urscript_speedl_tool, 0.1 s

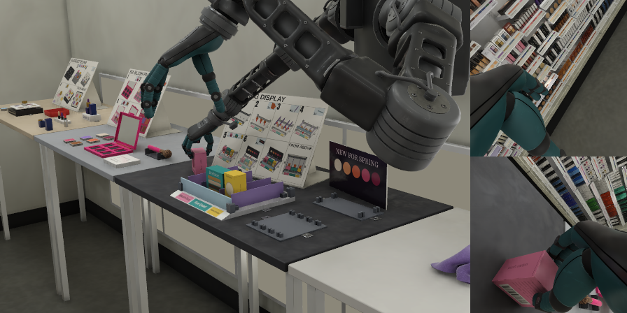R -149 545 2173, -9 91 41, -97 0 -23, 41, tips 15 18 125, 23 74 126, 6 73 125, -10 40 66. L -90 185 1054, 0 100 0, 100 0 7, 96, tips 15 12 123, 21 -106 124, 4 -106 125, -12 -107 122. Base. Camera 617, -1 25 97, 100 4 0

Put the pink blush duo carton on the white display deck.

speedl(in_tool([0.000, 0.000, 0.000, 0.00, 0.00, 0.00]), a=5) # right
rq_move(190) # right
set_thumb([0.000, -0.045, 0.001]) # right
set_index([0.000, -0.017, 0.000]) # right
set_middle([0.000, 0.051, 0.002]) # right
set_ring([0.000, 0.000, 0.000]) # right
speedl(in_tool([0.000, 0.000, 0.000, 0.00, 0.00, 0.00]), a=5) # left
rq_move(0) # left
set_thumb([0.000, 0.000, 0.000]) # left
set_index([0.000, 0.000, 0.000]) # left
set_middle([0.000, 0.000, 0.000]) # left
set_ring([0.000, 0.000, 0.000]) # left
set_base([0.000, 0.000, 0.00])
